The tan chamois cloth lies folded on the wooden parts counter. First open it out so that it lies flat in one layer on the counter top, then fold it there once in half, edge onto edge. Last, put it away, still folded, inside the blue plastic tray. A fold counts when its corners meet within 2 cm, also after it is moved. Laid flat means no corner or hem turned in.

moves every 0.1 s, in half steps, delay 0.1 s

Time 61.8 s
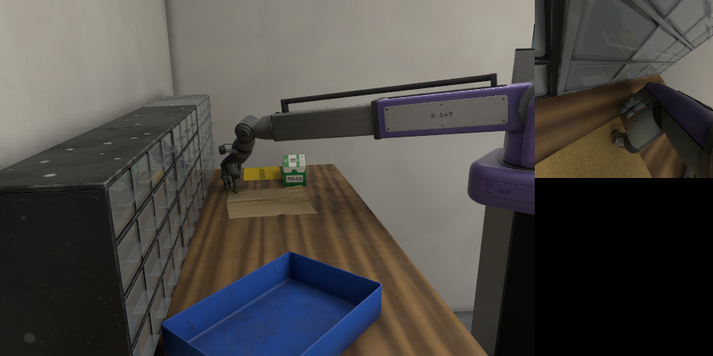C516 R467602577502600496444504583034t515523622i521572623m504572623r488573620l473573607e507547547

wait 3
Rt500502500i500499500m500498500r500498500l499496500
R503498497498500500500t500505500i500496500m500495500r500494500l499492500
R503498495t500505500m500495500
R503498495498500498500t500505500i500496500m500495500r500494500l500494500
Rt500504500i500496500m500495500r500494500l500496500
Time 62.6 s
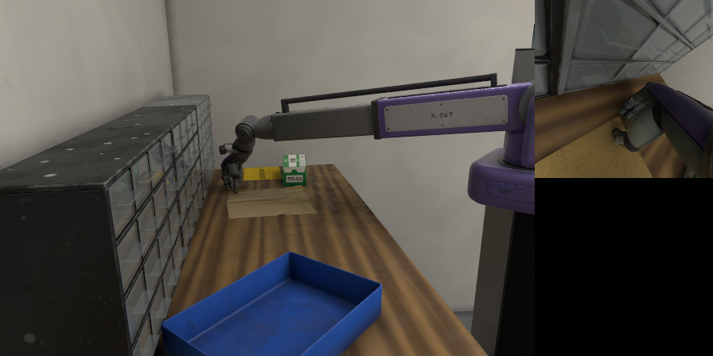C516 R468602577502600495444505583027t515527622i521569623m504568623r488568620l472566607e507547547

R503498497t500504500i500496500m500495500r500494500l500497500
R503496495498500500500t500504500i500495500m500495500r500494500l500497500
R503496495t500505500i500495500m500495500r500494500
R503496495502500502500t500505500i500495499m500495500r500494500l500498500
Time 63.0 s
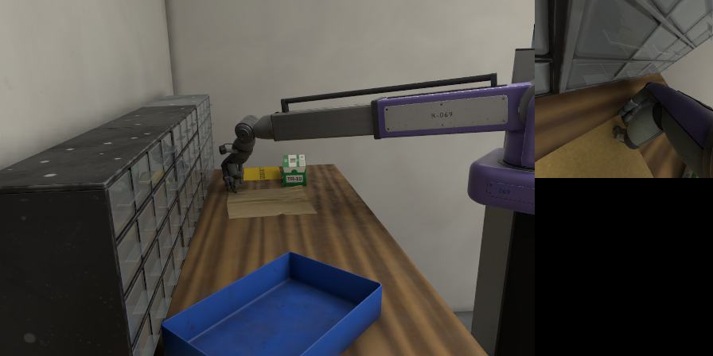C516 R468602577503600495444506583018t515531622i521565623m504563623r488562620l472562607e507547546

R503498495505500503500t500505500i500496499m500495500r500494500l500497500
R503496495507500506500t500504500i500496499m500495500r500494500
R503496495507500506500t499505500i500499500m500495500r500494500l501498500
R503496495505500503500t499505500i500501500m500495500r500494500l501497500
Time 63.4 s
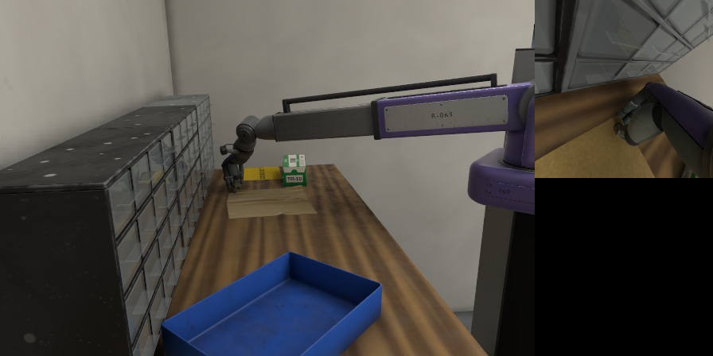C516 R468602576502600496444504583007t516536622i521559622m504557623r488555620l472559607e508547545

R503498497t500505500m500495500
Rt500505500i500501500m500495500l500497500
Rt500505500m500495500l500496499
Rt500506499i500501500l500496499
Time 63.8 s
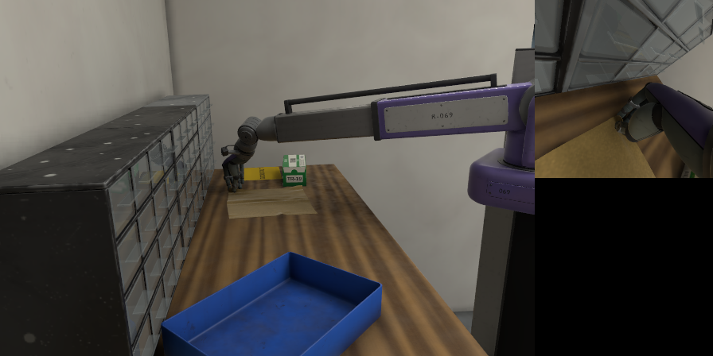C516 R469602576500600499444501583000t515541622i521559622m504552623r488548620l473556607e509548543

Rt500507499l500496499
Rl500499500
Ri500501501l500501500
Rt500506497i500503501m501494497r500503500l500501500
